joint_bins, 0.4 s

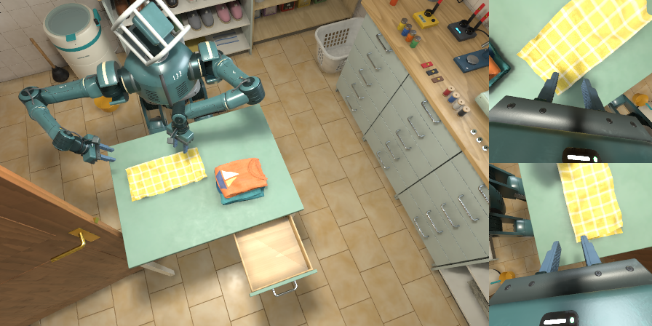R joints 103 95 -93 125 -59 81 -61, 312 -295 957, 1 52 -85, 100 3 3, 39. L joints 114 22 -105 126 -88 63 56, 335 -5 923, 18 -20 -96, -74 -67 0, 45. Torso joints 316. Base. Camera 1015 108 2184, -39 11 -92, 26 97 0

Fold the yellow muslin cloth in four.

134 130 139 122 143 142 134 90 129 104 129 104 136 138 172 104 128 128 128 128
